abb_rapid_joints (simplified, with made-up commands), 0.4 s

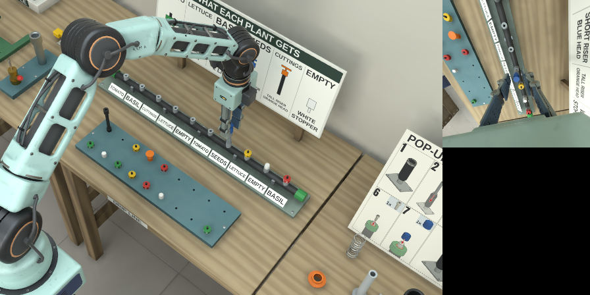R joints -9 50 -30 75 26 62 66, 623 -85 125, -1 0 -100, 100 1 -1, 33. Torso joints 416. Base. Camera -144 -575 1290, 49 33 -81, 62 -78 6
MoveAbsJ [-9.4,50.5,-29.8,75.1,25.6,61.5,65.8], v10, fine, tool0;
g_MoveTo 33.5;
Set_torso [416.0];
Set_base [0.0,0.0,0.0];

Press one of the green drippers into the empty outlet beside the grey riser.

MoveAbsJ [-10.8,44.4,-32.8,81.3,25.1,62.1,63.0], v150, fine, tool0;
Set_base [-0.1,0.0,0.0];
